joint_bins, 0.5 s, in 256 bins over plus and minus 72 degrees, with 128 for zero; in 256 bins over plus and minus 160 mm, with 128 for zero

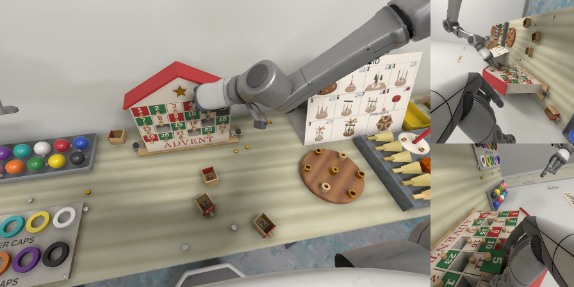R joints 99 59 -126 124 -18 -28 65, 593 -75 230, 69 -1 -72, 3 100 1, 27, tips 13 19 135, 16 77 136, 7 48 67, -11 47 60. L joints 101 110 -123 113 -16 36 37, 537 398 340, 68 -10 -72, 12 99 -3, 34, tips 13 -16 134, 16 -85 136, 7 -47 80, -11 -43 71. Torso joints 749. Base. Camera 128 -12 659, 59 -11 -80, -18 -98 0

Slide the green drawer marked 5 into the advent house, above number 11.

128 128 128 128 128 128 128 86 127 123 128 128 134 128 128 128 130 128 128 130 128 128 128 128 128 128 128 85 128 128 128 128 128 128 128 128 128 128 128 128 128 128 128 128
